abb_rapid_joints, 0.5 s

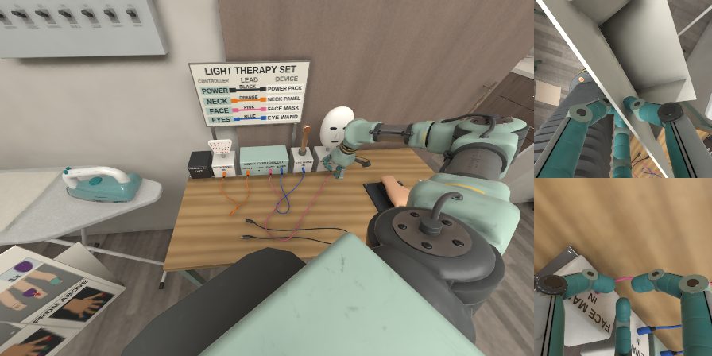R joints 69 89 -93 94 99 -68 -57, 368 -606 912, 15 -9 -98, 9 99 -8, 22, tips 0 -19 132, 17 10 133, -17 10 132. L joints 108 81 -83 120 -130 139 8, 345 424 1167, 4 1 -100, 94 34 4, 0, tips 0 9 145, 5 -4 145, -5 -5 145. Torso joints 449. Base. Head -35 48. Camera 89 -46 1483, 55 -38 -75, -57 -82 0
T_ROB_R: MoveAbsJ [69.2,89.0,-93.1,94.5,99.2,-68.3,-56.9], vmax, fine, tool0;
T_ROB_R: g_MoveTo 22.2;
T_ROB_R: Set_thumb [0.0,-18.8,132.4];
T_ROB_R: Set_index [16.5,9.5,133.1];
T_ROB_R: Set_middle [-16.7,9.9,132.5];
T_ROB_L: MoveAbsJ [107.9,81.3,-83.2,120.2,-129.7,138.7,8.0], vmax, fine, tool0;
T_ROB_L: g_MoveTo 0.0;
T_ROB_L: Set_thumb [0.0,8.7,145.4];
T_ROB_L: Set_index [4.8,-4.4,145.3];
T_ROB_L: Set_middle [-4.8,-4.6,145.3];
Set_torso [448.9];
Set_base [0.0,0.0,0.0];
Set_head [-35.1,48.0];

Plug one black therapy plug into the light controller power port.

T_ROB_R: MoveAbsJ [68.5,89.8,-90.4,113.2,95.5,-74.2,-52.8], vmax, fine, tool0;
T_ROB_R: g_MoveTo 22.0;
T_ROB_R: Set_thumb [0.0,-19.4,133.2];
T_ROB_R: Set_index [16.5,9.4,133.1];
T_ROB_R: Set_middle [-17.0,9.4,133.2];
T_ROB_L: MoveAbsJ [107.9,81.2,-83.2,120.1,-129.8,138.7,8.0], vmax, fine, tool0;
T_ROB_L: g_MoveTo 29.5;
T_ROB_L: Set_thumb [0.0,-14.9,129.7];
T_ROB_L: Set_index [-22.6,13.6,119.9];
T_ROB_L: Set_middle [22.6,13.5,119.9];
Set_base [0.1,-0.1,0.0];
